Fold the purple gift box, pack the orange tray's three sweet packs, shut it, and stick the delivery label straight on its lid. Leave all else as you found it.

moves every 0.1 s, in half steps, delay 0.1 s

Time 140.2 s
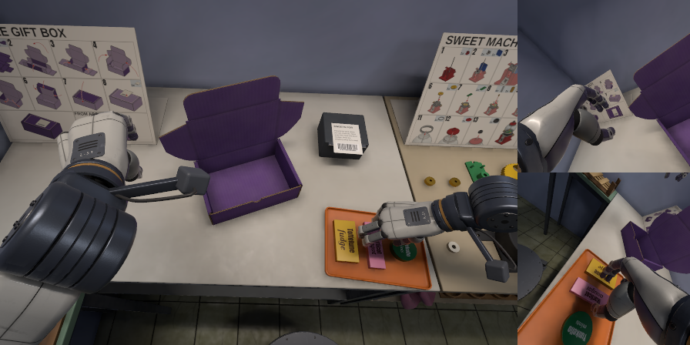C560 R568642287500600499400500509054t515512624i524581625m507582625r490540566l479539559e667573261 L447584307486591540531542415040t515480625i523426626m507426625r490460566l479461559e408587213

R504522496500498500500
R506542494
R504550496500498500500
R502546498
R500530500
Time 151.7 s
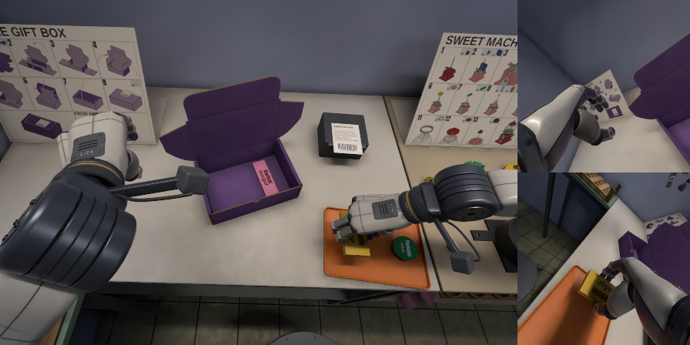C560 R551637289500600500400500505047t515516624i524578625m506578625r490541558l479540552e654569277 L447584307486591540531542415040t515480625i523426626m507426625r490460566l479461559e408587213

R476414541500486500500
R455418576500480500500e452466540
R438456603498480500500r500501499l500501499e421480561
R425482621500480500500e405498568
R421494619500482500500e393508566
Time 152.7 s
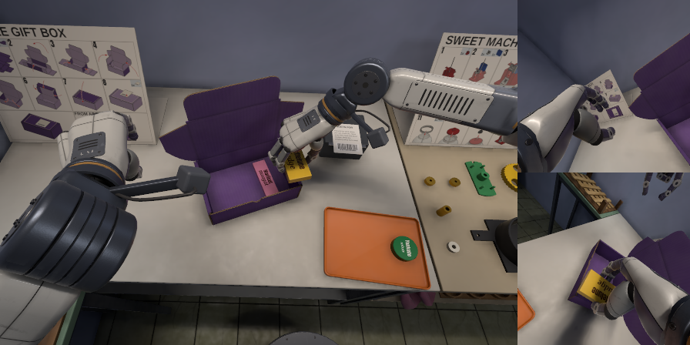C560 R512623328500600499404500473047t515516624i524578625m506578625r490542556l478542551e606567301 L447584307485591539531542415040t515480625i523426626m507426625r490460566l479461559e408587213

R368524494502488500500e364518506
R400564490e398538500
R440598493e434556495
R478610499e468560495
R494596502e484552493
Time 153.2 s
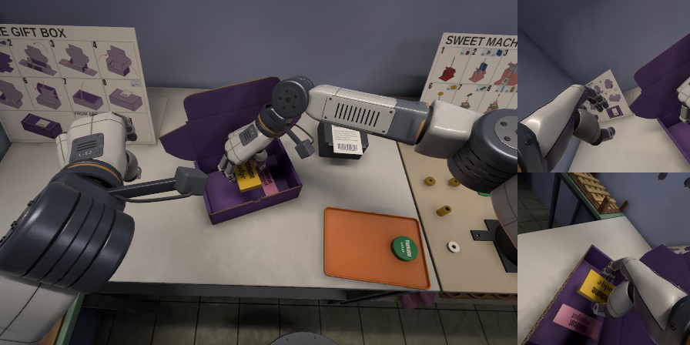C560 R490637327501600499405500467047t515516624i524578625m506578625r490542556l478542551e584574301 L447584307486591540531542415040t515480625i523426626m507426625r490460566l479461559e408587213

R502570500e494540496
R500550498e496530496
R500532500e496518498
R500520500
R502510500
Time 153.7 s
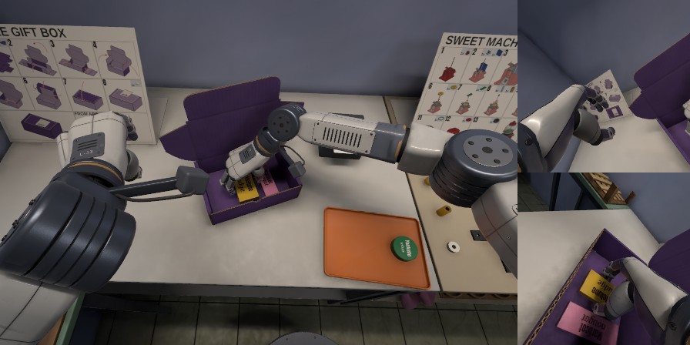C560 R490652327500600500405500468047t515516624i524578625m506578625r490542556l478542551e581585300 L447584307486591540531542415040t515480625i523426626m507426625r490460566l479461559e408587213

hold
hold
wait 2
R500498502t501513498i499493499m500493498r500501500
R500494502t500504500i500498500m500498500
R500486500t500499500i500501500m500501500r500499500
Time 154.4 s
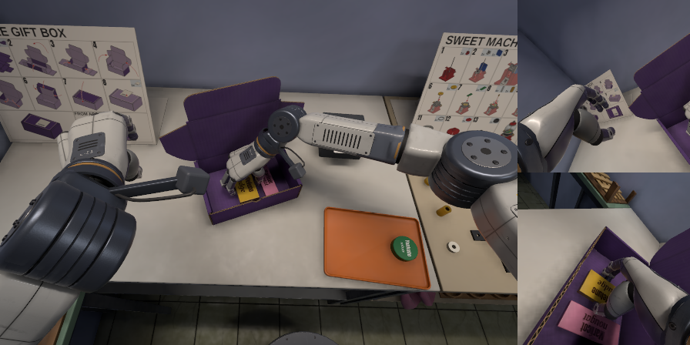C560 R490652327500600500405500468047t515516624i524578625m506578625r490543556l478542551e581585300 L447584307486591540531542415040t515480625i523426626m507426625r490460566l479461559e408587213

R500474498t500497500i500503500m500503500r500499500
R500440500t500496500i500505500m500505500
R502406500t500486500i500514500m500514500r500499504l500498503e516448507
R510378498t500489500i500511500m500512500l500499503e526428507
R528376491m500507500r500499507l501498506e542426506
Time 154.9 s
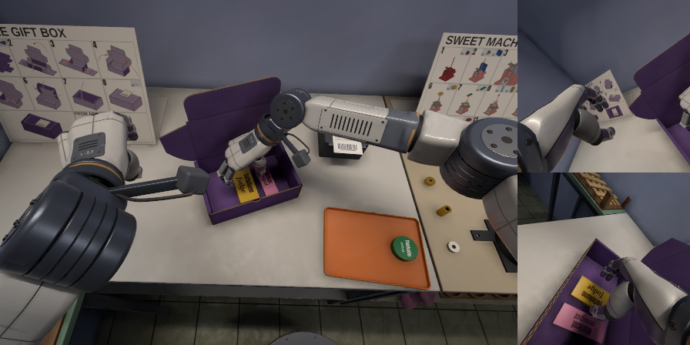C560 R491635327500600500405500468072t515503625i524591626m507590626r491541559l478541553e584575301 L447584307486591540531542415040t515480625i523426626m507426625r490460566l479461559e408587213

R571414479500496500500l500500504e584444504
R614466465500492500500r499500504l500500503e622476499
R636498454498490500500l500500502e645496488
R638506446498490500500r500500502e639496478
R637512440498490500500e638502466
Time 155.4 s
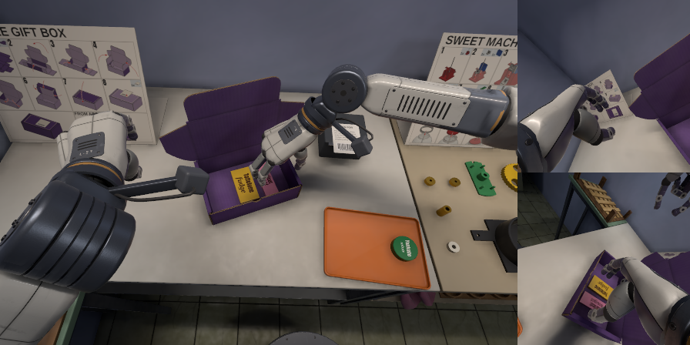C560 R514623319500600501407500463075t515501624i524592625m507592626r490541565l478540558e606567301 L447584307486591540531542415040t515480625i523426626m507426625r490460566l479461559e408587213

R635512438498490500500e632508455
R635510438498490500500l501499501e626508445
R635512438498490498500e621510435
R635514438498490498500e615510425
R635516436498490498500e612510413
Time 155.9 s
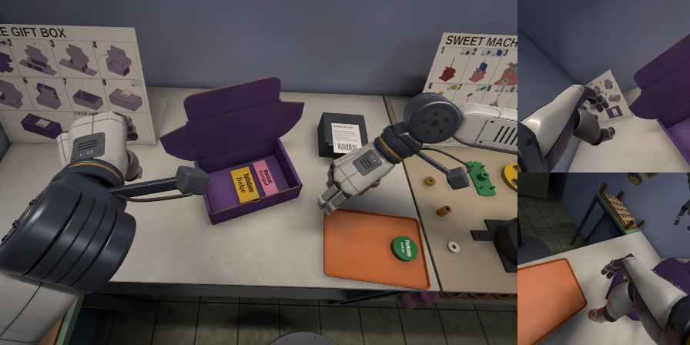C560 R548626304500600501410500456075t515501624i524592625m507592626r490540566l479539559e640568289 L447584307486591540531542415040t515480625i523426626m507426625r490460566l479461559e408587213

R633516437498490500500
R633522437498490500500
R631536439498490498500
R618550445498490498500
R580562463498492498500
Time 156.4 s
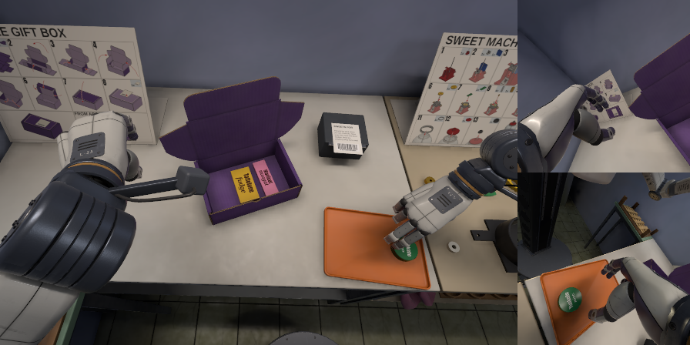C560 R580632288500600501414500449075t515501624i524592625m507592626r490540566l479539559e665572263 L447584307486591540531542415040t515480625i523426626m507426625r490460566l479461559e408587213

R537564484
R508544496500496498500
R500520500
R500504500500500500500
R502500500
